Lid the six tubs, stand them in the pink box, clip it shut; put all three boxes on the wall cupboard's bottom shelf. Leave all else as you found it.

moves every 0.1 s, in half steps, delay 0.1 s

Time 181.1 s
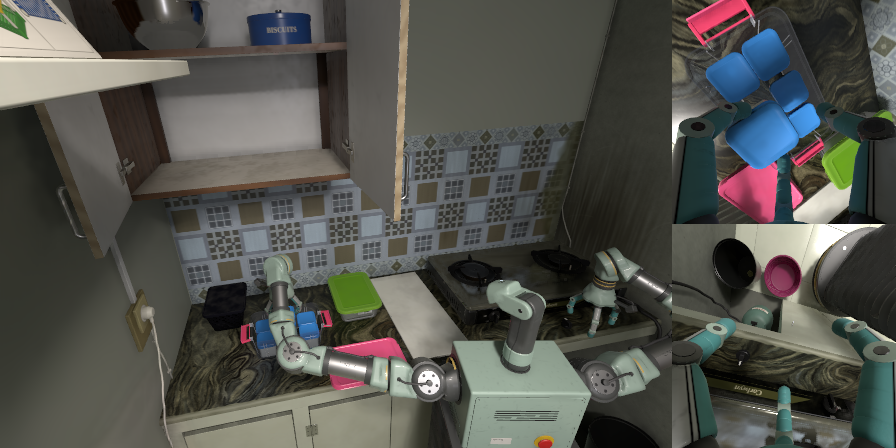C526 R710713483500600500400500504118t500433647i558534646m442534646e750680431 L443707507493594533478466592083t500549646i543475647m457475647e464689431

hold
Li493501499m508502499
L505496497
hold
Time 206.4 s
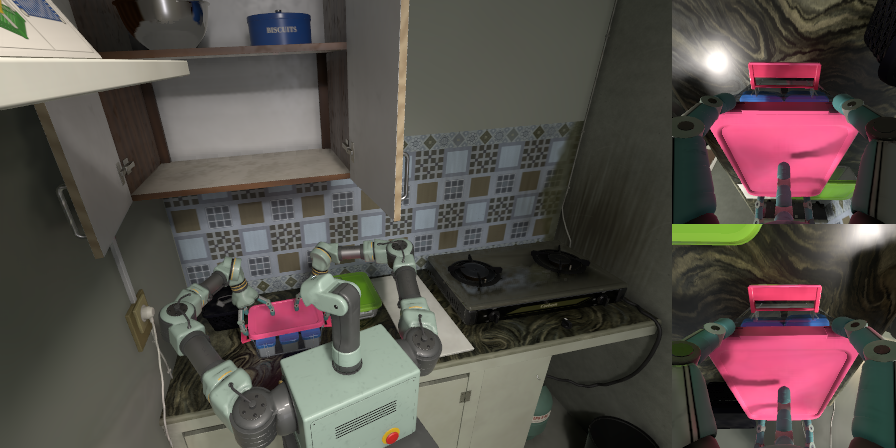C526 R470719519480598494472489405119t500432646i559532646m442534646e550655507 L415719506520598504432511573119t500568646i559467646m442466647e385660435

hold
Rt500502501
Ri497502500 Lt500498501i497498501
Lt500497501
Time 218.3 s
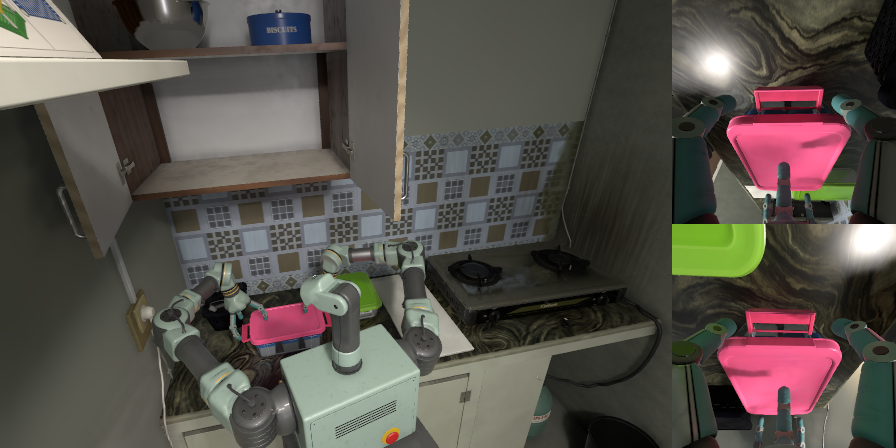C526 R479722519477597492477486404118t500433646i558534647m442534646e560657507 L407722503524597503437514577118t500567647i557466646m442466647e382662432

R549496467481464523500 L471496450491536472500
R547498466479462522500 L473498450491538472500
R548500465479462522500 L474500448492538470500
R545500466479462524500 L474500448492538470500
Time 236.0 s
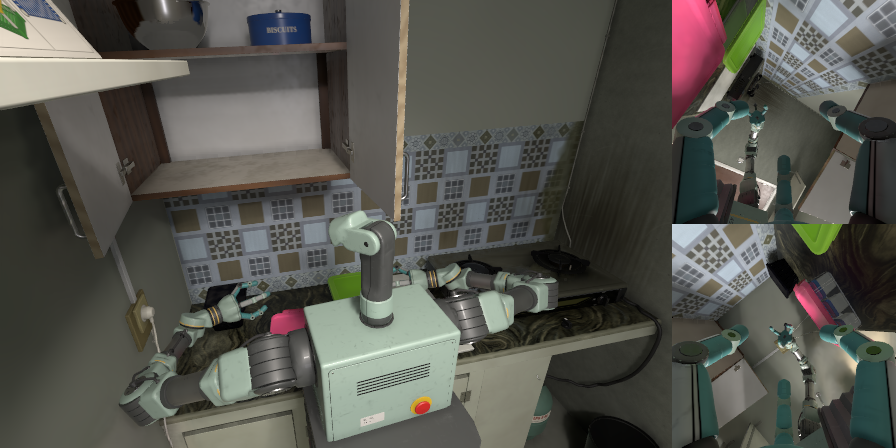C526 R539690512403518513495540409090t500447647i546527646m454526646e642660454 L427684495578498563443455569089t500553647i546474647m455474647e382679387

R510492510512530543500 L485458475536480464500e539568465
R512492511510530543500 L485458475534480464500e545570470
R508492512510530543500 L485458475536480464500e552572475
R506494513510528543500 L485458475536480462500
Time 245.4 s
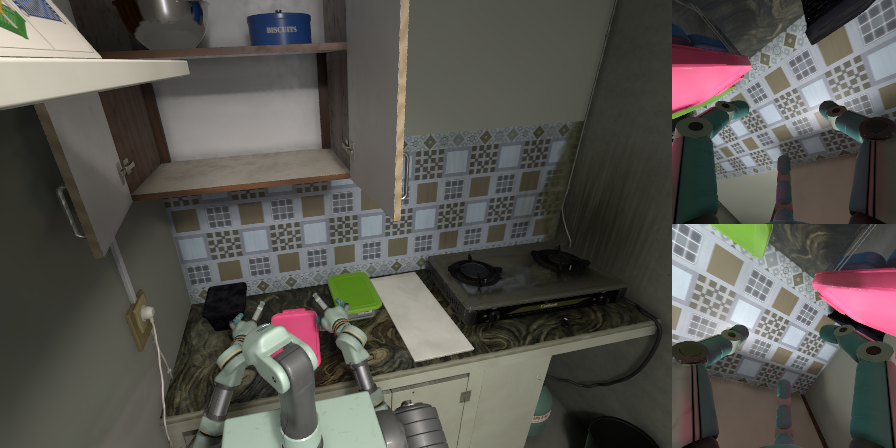C526 R482702499462515591408500461090t500447647i546527646m454527646e527743403 L421702487503515599400500503090t500553647i546474647m454474647e402739381

R548536410499516506500e515548413 L466580434501514494500
R538558430499514504500e539542418 L479610469
R529578457e551534426 L488624498
R519592485e551526437 L498600510500502500500
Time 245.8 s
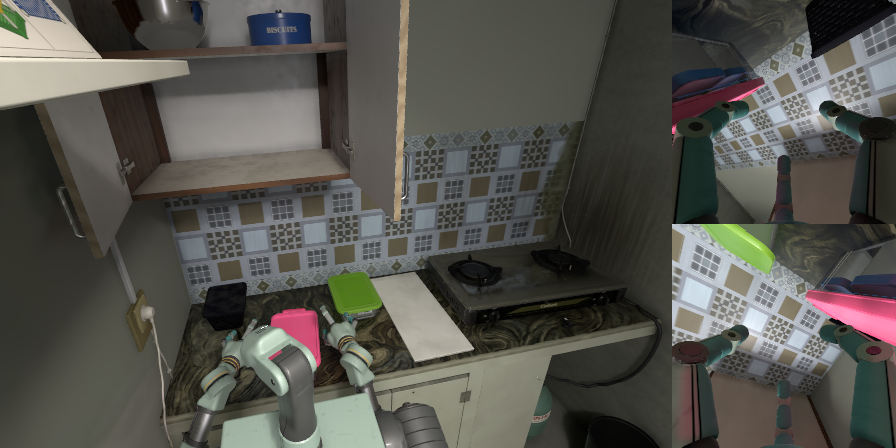C526 R489708487469515594405497469090t500447647i546527646m454527646e529750391 L416714478510515598401503510090t500553647i546474647m454474647e391743366

R510594502e539518447 L500560508
R505578507e526512462
R501558506e515508474
R500534502 L501500496
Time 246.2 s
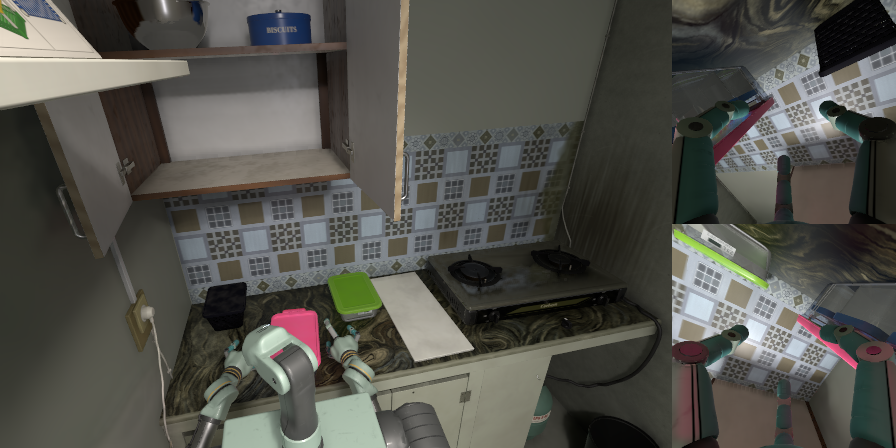C526 R491721487470515594405497470090t500447647i546527646m454527646e536753382 L416725480511515598401503510090t500553647i546474647m454474647e392746360

hold
hold
hold
hold
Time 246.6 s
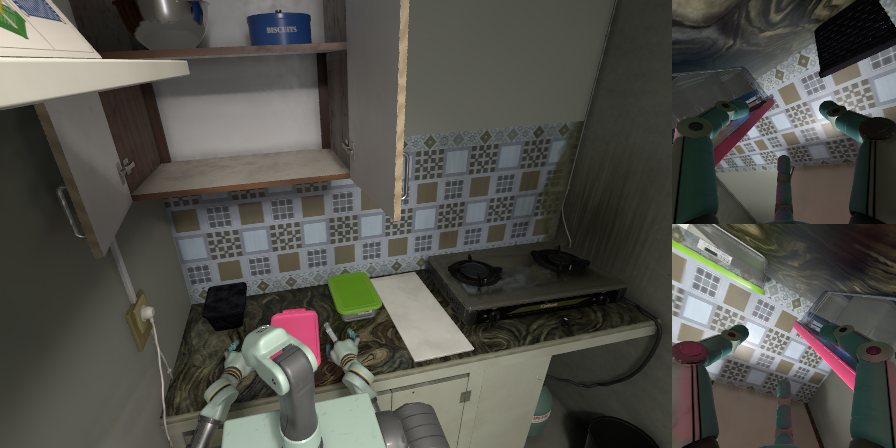C526 R491725487470515594405497470090t500447647i546527646m454527646e537754380 L416725479511515598401503510090t500553647i546474647m454474647e392746360

R500498498
R497498504 L506498503
R477498526 L521496531
R454496550 L537496558
R447498565 L542496576
R452498566 L536498574
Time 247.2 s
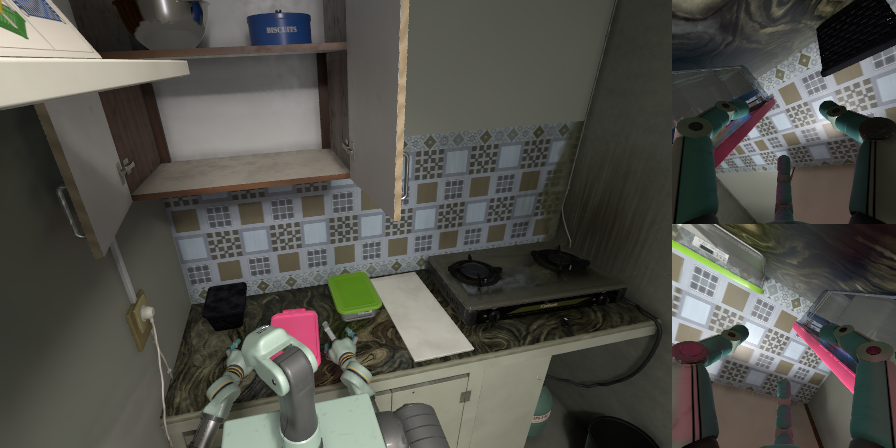C526 R488725490470515594405497470090t500447647i546527646m454527646e534753382 L418725482511515598401503510090t500553647i546474647m455474647e394746363

R463496546 L530498553
R469494522 L529496528
R477492504 L523492509
R486488497 L516488501
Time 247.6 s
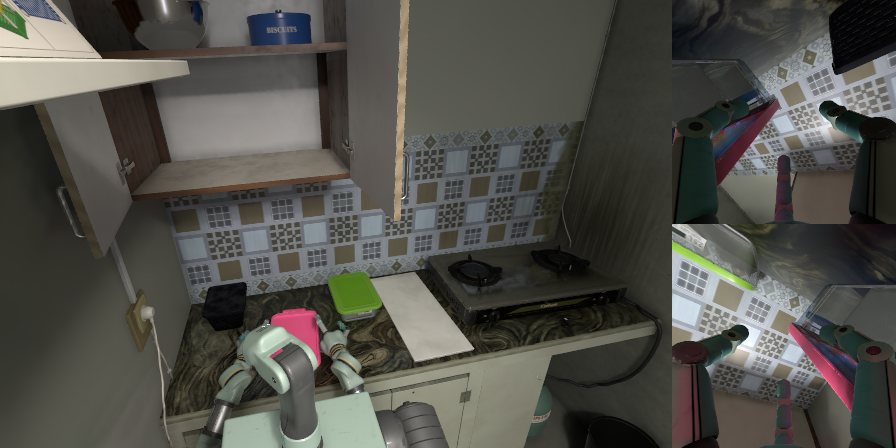C526 R481725499470515594405497470090t500447647i546527646m454527646e528751389 L423725493511515598401503510089t500553647i546474647m454474647e400744372

R493480496 L510478500i500497500
R496468499 L508468500e509494516
R496450497 L507450497e506490522
R496430497i499505500 L505432497i499494499e504484529
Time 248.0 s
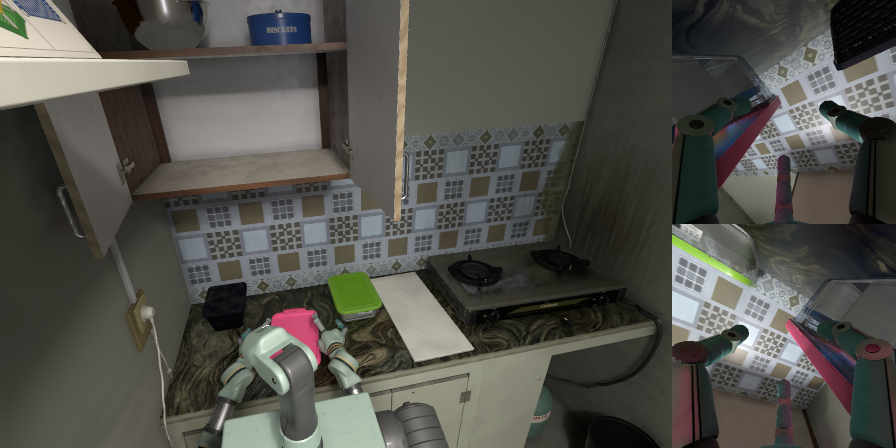C526 R480723499470515594405498470089t500447647i548522646m454527646e527750390 L424723493511515598401502510089t500553647i547478647m454474647e401743373

R497404495i498506500 L505404497e499474545
R497382495i498507500 L505378497i498493499e499462559
R497364495 L505362495i498493500e499454569
R498360491499498504500i498508500 L508360491i497492500
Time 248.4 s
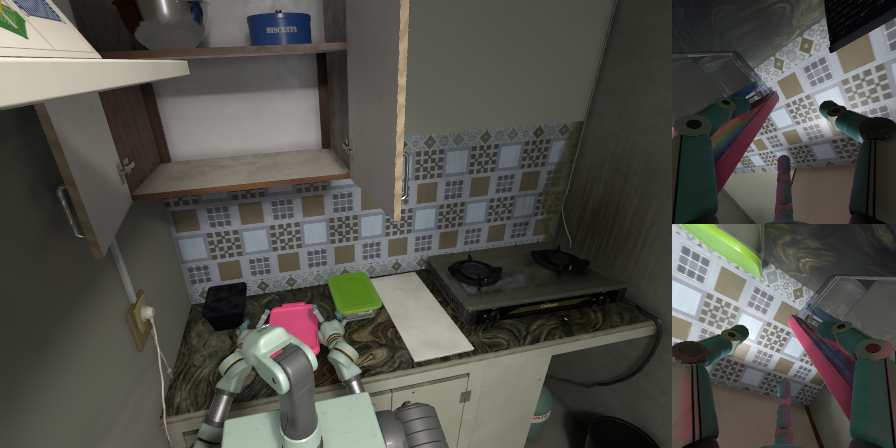C526 R480712499470515594405498470089t500447647i548522646m454527646e524747396 L424712493511515598401502510090t500553647i548478646m455474647e400741378

R499374485499490504500i497509500 L510376471500492498500i497491500
R498398479499484504500e485460558 L514398452501484496500
R498426477499482504500i497510500e498470542 L515426444501482496500i496490500
R498448479499484504500i497511500e501478529 L514446450501484496500
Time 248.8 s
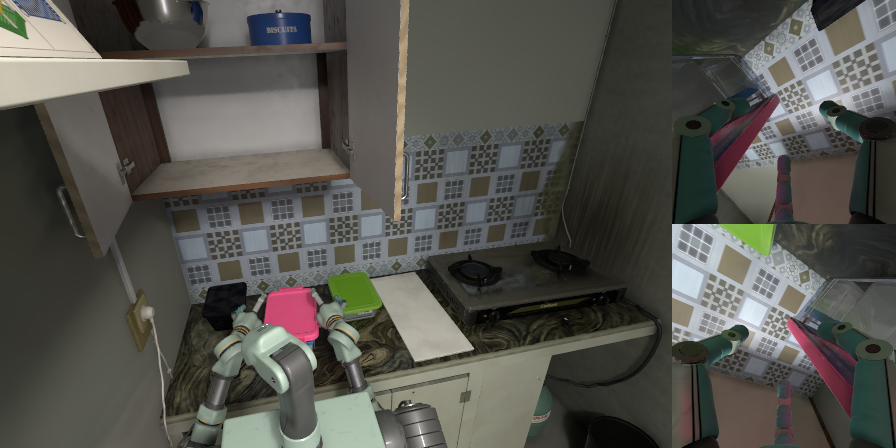C526 R480694498467516593406498467089t500447647i547523646m454527646e520740406 L424694491508516598400501508090t500553647i547477646m454474647e401735387

R497466485e500486518 L511466465501488496500i496489500
Ri497512500e498492510 Li497489500
Li497488500
R493492495501498504500i497512499
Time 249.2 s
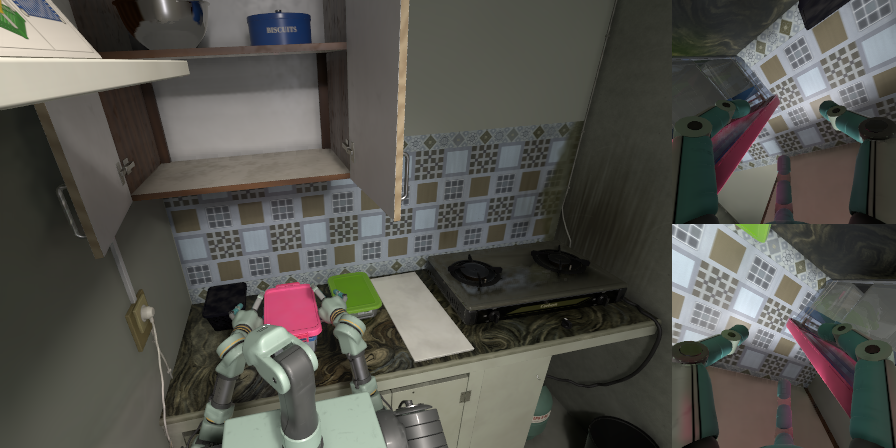C526 R480688496461516591408498460089t500447647i546524647m454527646e520738410 L424688485501516599400501500089t500553647i546476646m454474647e406735389

Ri497512499 L509494496
Ri497512499 Li498489500
hold
Ri498512499 Li498488499
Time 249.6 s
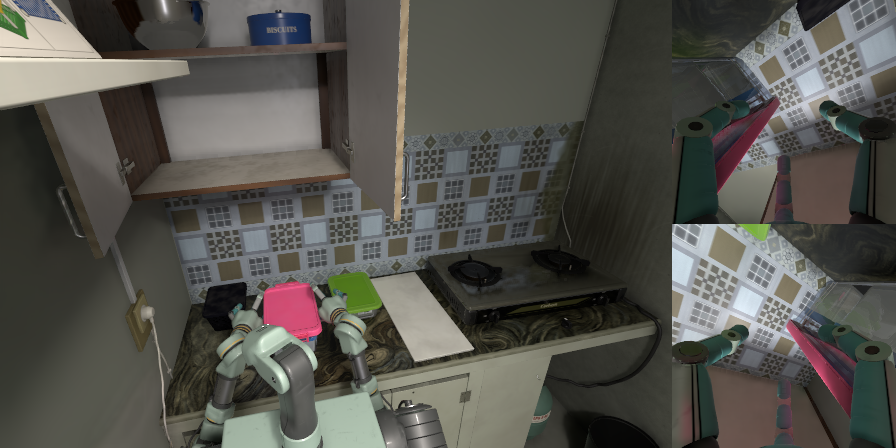C526 R480688496460516590408499460089t500447647i545525647m454527646e521738410 L424687484500516599400501500089t500553647i546474647m454474647e406735389

R493494495
hold
R493486495i499513499e488490500 L509486498e508492502
R493472495e488476500 L509472498e508478502
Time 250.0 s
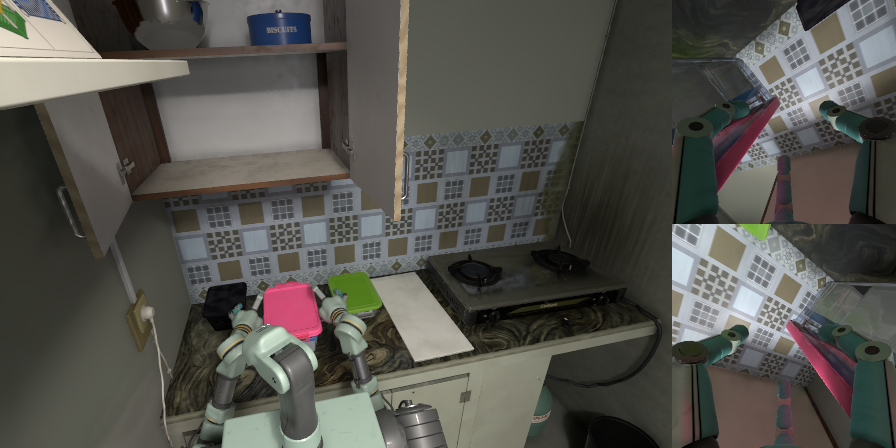C526 R481688496460516590408499460089t500447647i545526647m454527646e521738410 L424687484500516599400501500089t500553647i545474647m454474647e406735389

R493452495e488458500 L509452498e507460504
R491434492e489442504 L511434496e509444508
R493424493e489434506 L511426496e511436508
R493424493e489432506 L511424496e511434508
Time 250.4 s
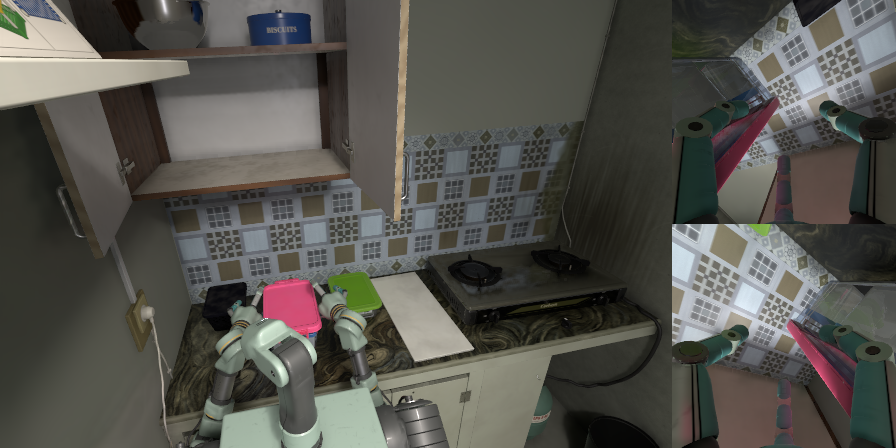C526 R481683496460516590408499460089t500447647i545526647m454527646e521733410 L424683484500516599400501500090t500553647i546474647m454474647e406730390

R493430495e489434502 L511430498i498488499e509438504
R493432495e492436500 L511432498e509438504
R491436494e492438498 L509436498i498488498e508440502
R491434494e492438498 L509436498e508440502
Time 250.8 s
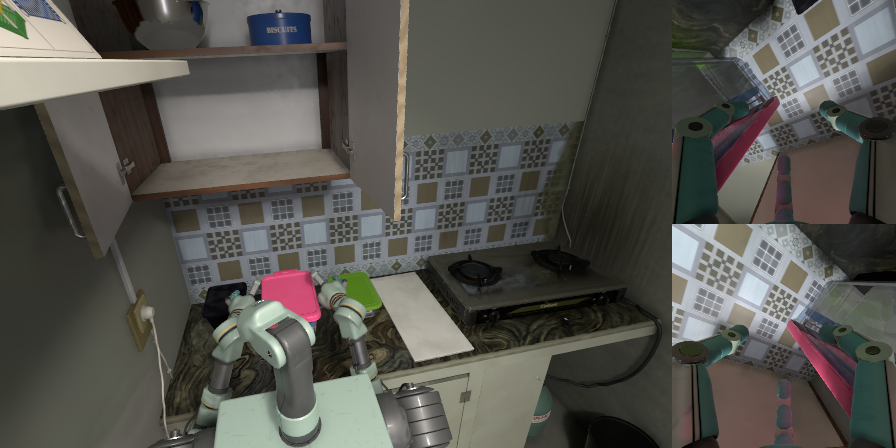C526 R481672496460516590408499460089t500447647i545526647m454527646e520723411 L424672484500516599400501500090t500553647i546474647m454474647e407720391

R491436492i499513499e492440498 L511436496e508440502
R493438493e493442496 L511438496e508444500
R493450493e496448491 L511448496i499487499e507450493
R493466495e496464489 Le508466491
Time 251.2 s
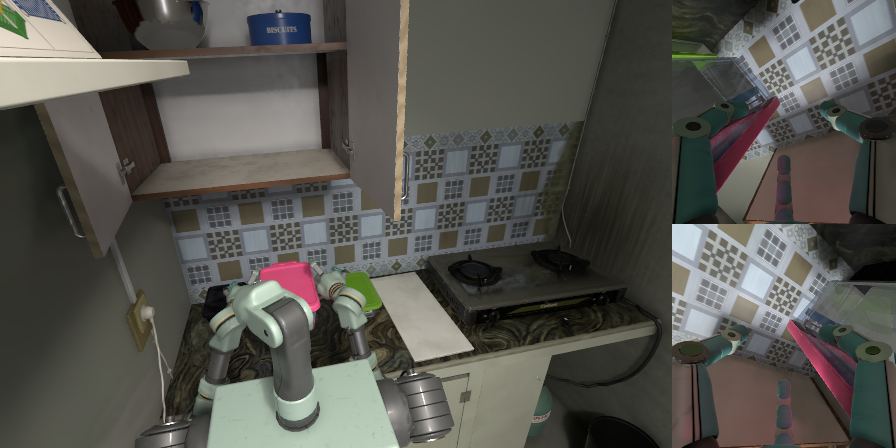C526 R481663496460516590408499460089t500447647i545526647m454527646e520714411 L424663484500516599400501500089t500553647i546474646m454474647e406711391

Re496480491
hold
Li498488500
Ri499513498
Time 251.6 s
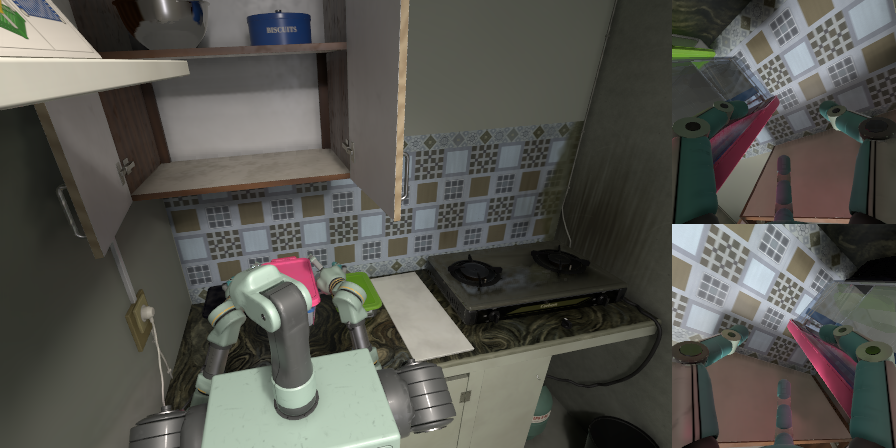C526 R481659496460516590408499460089t500447647i546526647m454527646e521710410 L424660484500516599400501500090t500553647i546473646m454474647e406707389

hold
hold
R491492492i499512499
hold
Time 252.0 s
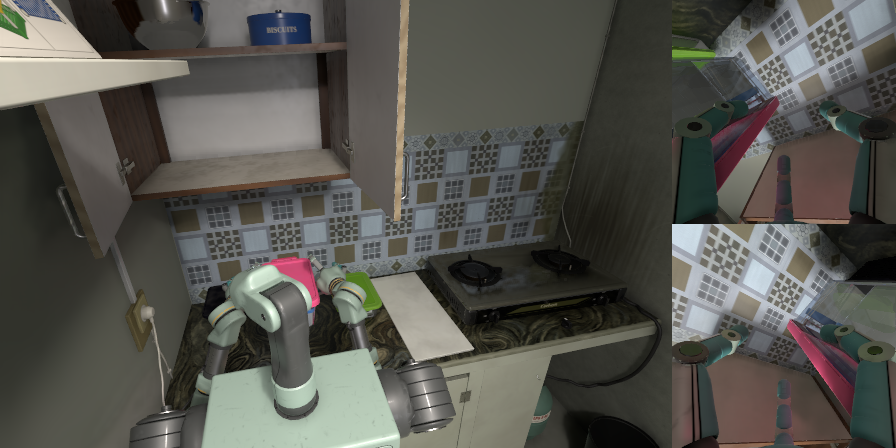C526 R481660496460516590408499460090t500447647i546527646m454527646e521710410 L424660484500516599400501500090t500553647i546473647m454474647e406707389

hold
R495494493 L515494499501502494500
R506494489499502506500i498512500 L525494499 B502501504
R523494484499504506500 L539494497501504494500 B505503509
R541494479499506506500 L556494497501506494500 B507506514
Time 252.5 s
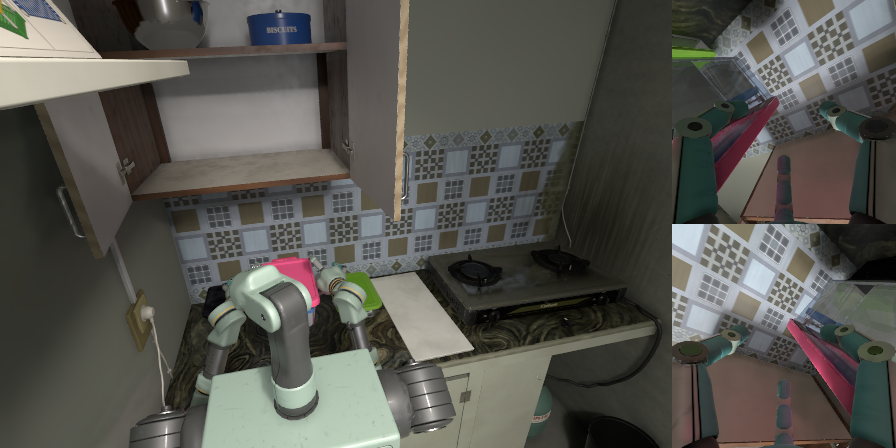C526 R481660496460516590409499460090t500447647i546527646m454527646e521710410 L424660484500516599400501500090t500553647i546473647m454474647e406707389

R553494478499508506500 L568496497501508494500 B509507517
R560494475499508504500 L576496497501510494500i497488499 B510507519
R560494473499508504500 L577494493501510494500 B509507518
R558494477499508506500 L575494494501510494500 B507506515
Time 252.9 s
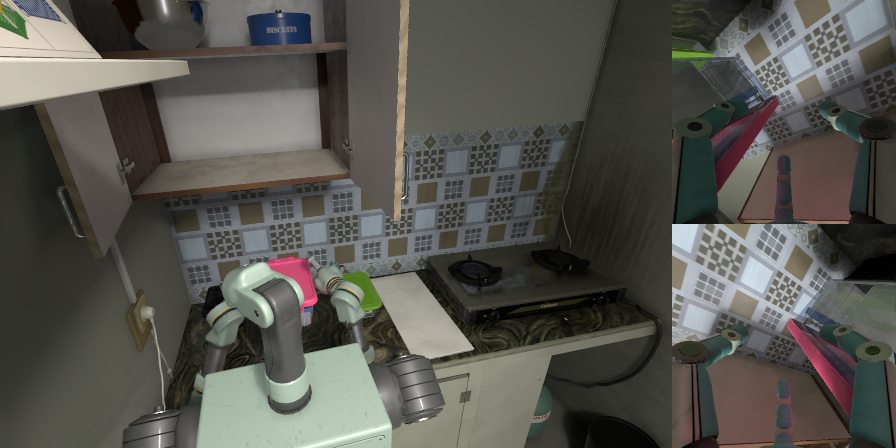C526 R478660497459516590409499459090t500447647i546526647m454527646e518711414 L422660485499516599400501499090t500553647i546473647m454474647e405707390

R543494478499506506500 L561492492 B505504510
R526492481
L529492496
hold
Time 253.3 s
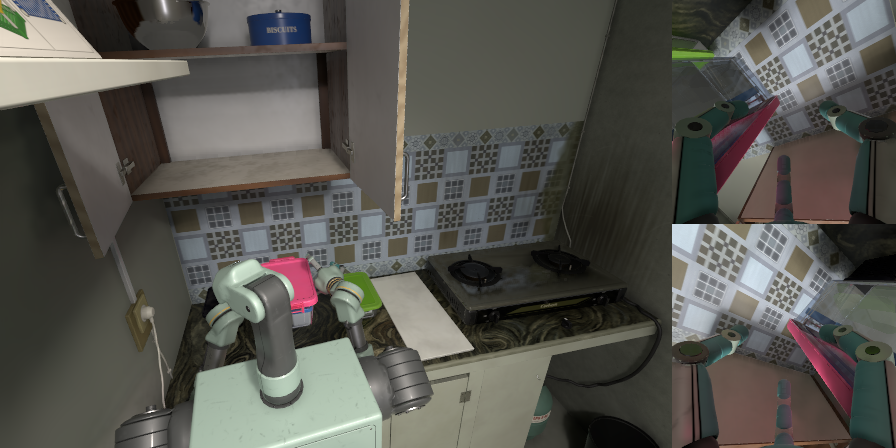C526 R479660497460516590409499459089t500447647i546526647m454527646e518713416 L423660484500516599400501499090t500553647i546473647m454474647e405707390

hold
hold
Ri499513499
hold
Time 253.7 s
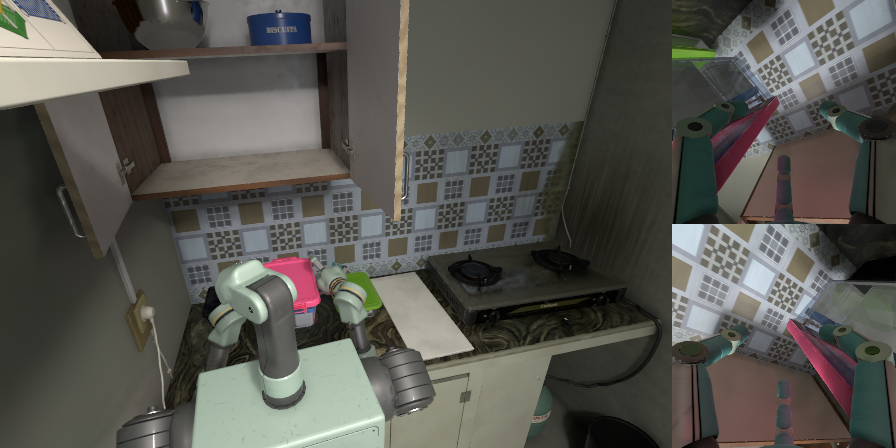C526 R481660496460516590409499460089t500447647i546526647m454527646e519713415 L424659484500516599400501500090t500553647i546473647m454474647e406707391

Li498488498
hold
Ri499513498
Li498488499
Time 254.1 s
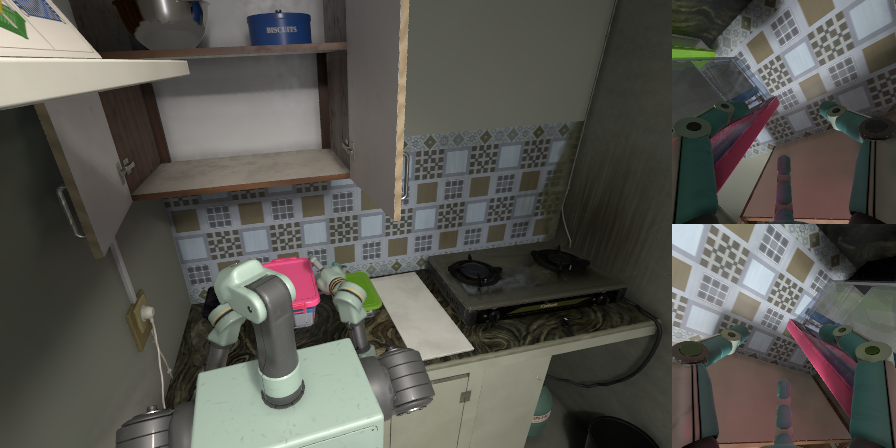C526 R481660496460516590408499460089t500447647i546526647m454527646e519713415 L424659484500516599400501500090t500553647i545474646m454474647e406707391

hold
Ri500513499
hold
R489488492501500506500 L507490493503500494500
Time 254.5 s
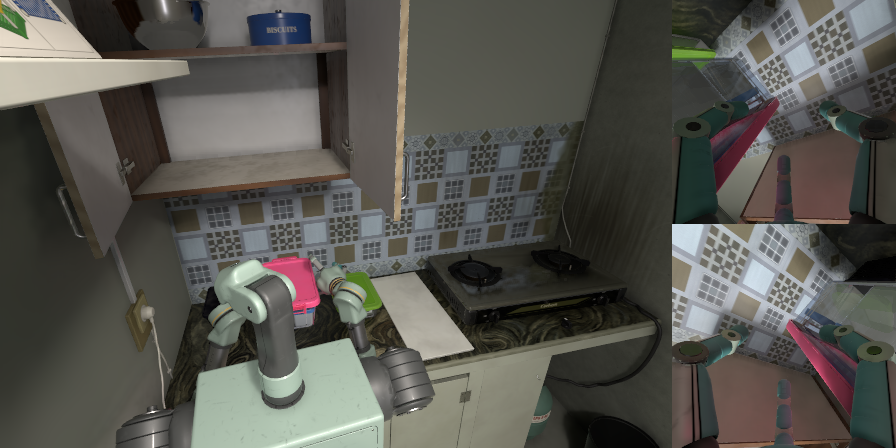C526 R481660496460516590409499460089t500447647i546526646m454527646e519713415 L424659484500516599400501500090t500553647i546474646m454474647e406707391

R478460477505500507500 L496460481507500495500
R465426461511500508500 L483426464513500496500i498488500
R454396446517500509500e423466528 L471396450519500498500
R447382439518500510500e410456531 L466382442521502498500
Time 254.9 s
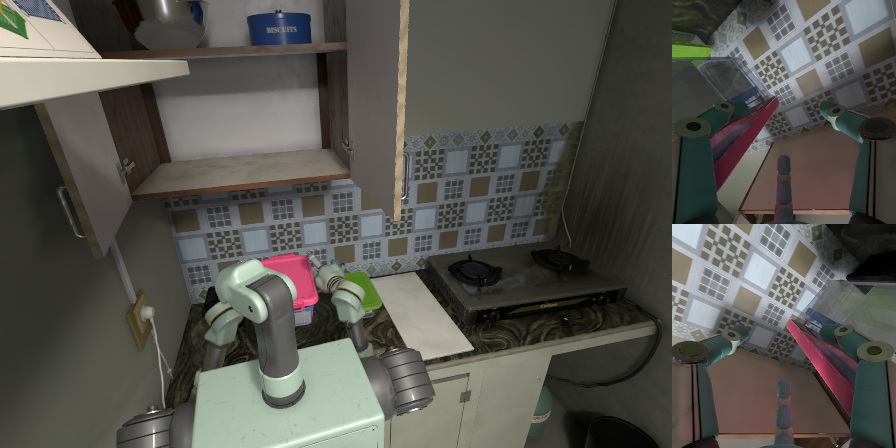C526 R479654494460513591408500460090t500447647i546527646m454527646e517712417 L422654482500513599400500500090t500553647i546473647m455474647e404706391

R445376436520500510500e404448532 L463378440521502498500
R446376434521500508500e404442530 L463376440523502498500
R446376434520500510500 L465376440523500498500
R448376435520498510500 L465378440523500498500
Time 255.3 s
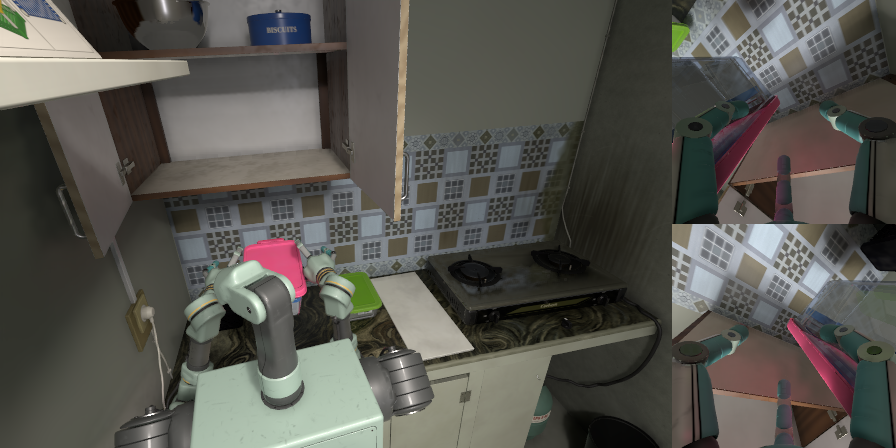C526 R472637485460503592408502460090t500447647i546527646m454527646e504705422 L415637474501503600400498501090t500553647i545474647m454474647e399701396

R450376435520498510500 L469378439523500498500
R452376435518498510500i498513499e437420539 L471378439522502500500e470434541
R460376435518498510500i498513500e449414543 L477376440522502500500i499488499
R468374437518498510500e469406553 L485374442521502498500
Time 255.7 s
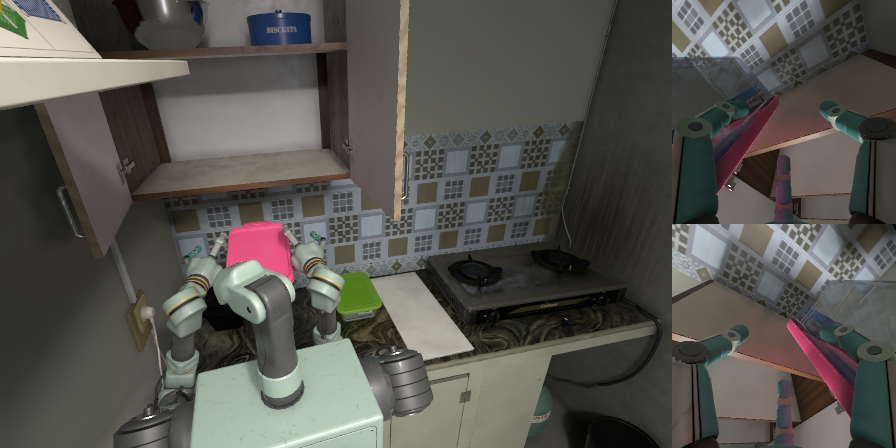C526 R465619477460492591408504460090t500447647i546526646m454527646e491694426 L409619465500492600400496500090t500553647i545474647m454474647e393692401

R479372439520498510500e472402550 L497374444521502498500
R489372441520498510500e483394554 L506372446521500498500
R497370444518498510500e477388546 L514370450520502500500
R500370449517498507500e474384540 L517368454518502500500
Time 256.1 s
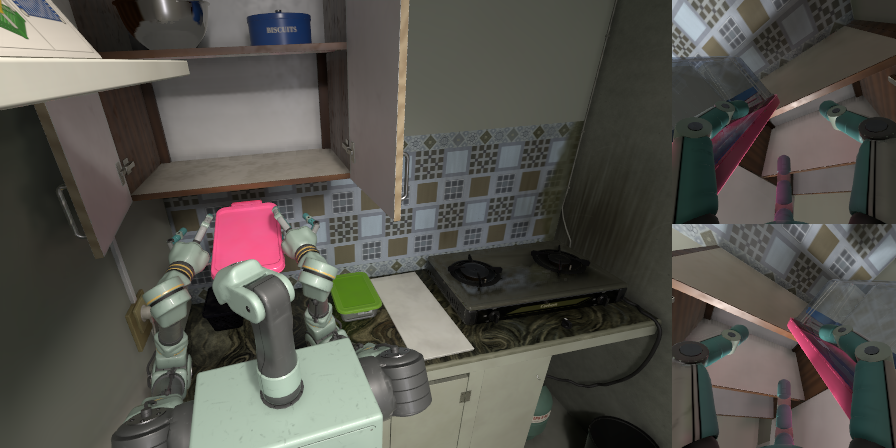C526 R463600469461482590408506461089t500447647i546526647m454527646e486679434 L406601457501482598400494500090t500553647i546474647m454474647e389679408

R499366461i499513498e478372539 L517366465
R497364473e491362537 L515364476
R495362483501498506500e499356535 L513364486503502494500
R496362489499498506500e496360522 L513362494
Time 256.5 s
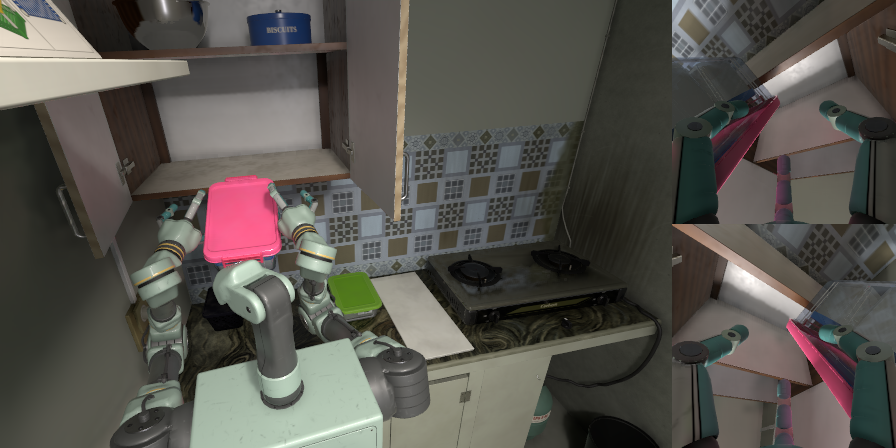C526 R463581464461476589408508461089t500447647i546526647m454527646e482660440 L407581453501477597400492499090t500553647i546474647m454474647e387661415

R495366495497498506500e497366514 L513366498499502494500
R493370503i499513499 L511370506i499488498
R489384516493498503500 L508384520495502495500
R487400536489498504500 L504400540491502494500
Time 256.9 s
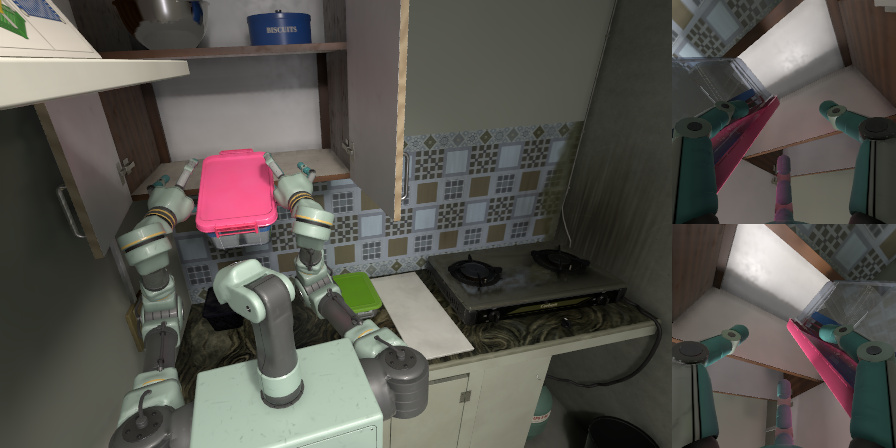C526 R463562465461478589408507461090t500447647i546526646m454527646e481639442 L406562453501478597400493499090t500553647i546474646m454474647e388640418

R481420566479498502500 L499420569481502492500e522422502
R476438593471498501500 L495438599474502489500
R470460621464498499500 L490460626466502487500
R467476638462498499500 L486476642464500487500i498488500
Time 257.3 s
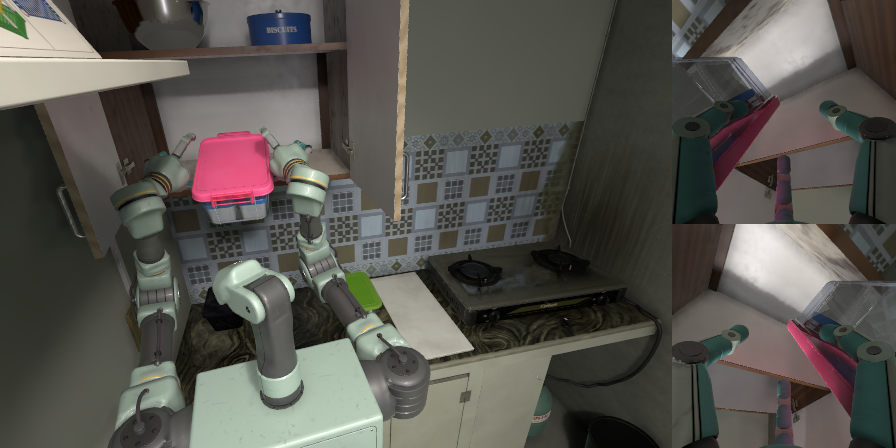C526 R461550476461488591408505461090t500447647i546526646m454527646e485624443 L404550464501488599400495500090t500553647i546473646m454474647e389625418

R465490646462498499500 L485490650464500487500
R465496648464498499500 L485496652468500488500
R466500642471498501500i499514499 L486500646474500489500
R468502634481498502500 L487502640483500491500
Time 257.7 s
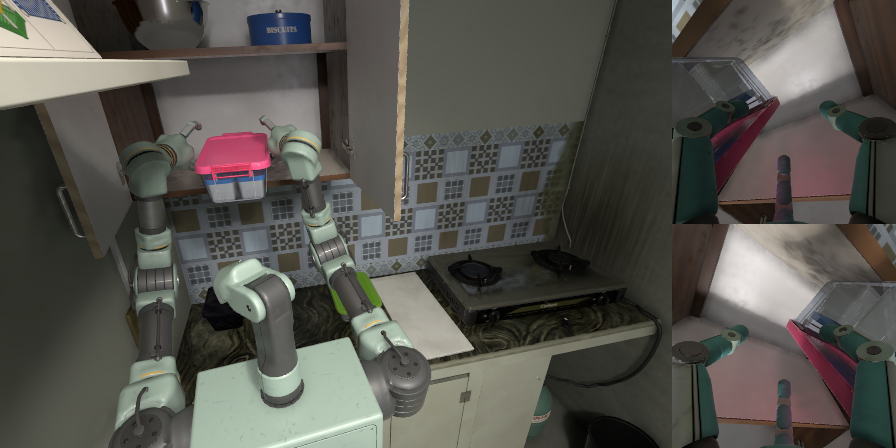C526 R456549499460508592408501460090t500447647i546526646m454527646e492614444 L400550487500508600400499500090t500553647i546474647m454474647e392614416

R468502622487498504500 L489502628489500492500
R469504614491500504500 L489502618493500493500
R474508589 L494508593
R483516556 L501516559
